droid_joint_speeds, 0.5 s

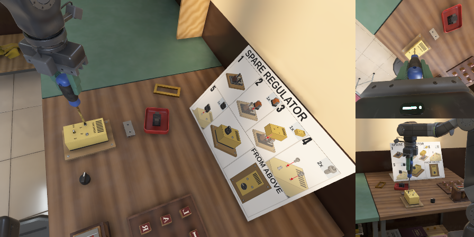R joints 46 20 75 0 84 166, 334 -374 967, 0 0 -100, -53 -85 0, 31. Torso joints 274. Camera -70 -470 1363, 52 -27 -81, -30 -95 12

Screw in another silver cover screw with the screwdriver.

[0.00, -0.01, -0.03, 0.00, 0.04, -0.02, 0.80, 0.000]
